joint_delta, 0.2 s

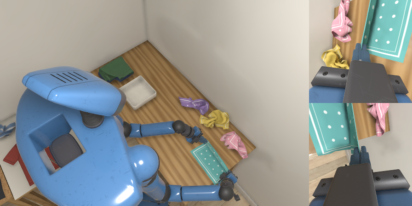R joints 39 4 99 40 -83 -129, 514 -380 889, 61 32 -72, 78 -7 63, 6. L joints -36 11 89 8 -53 -72, 539 -148 891, 51 -52 -69, -77 7 -63, 2. Torso joints 713. Base. Camera -26 -515 2378, 28 44 -85, 80 -60 -5

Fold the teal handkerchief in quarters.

R511481500507513475495 L492479504494525505498 B500500500
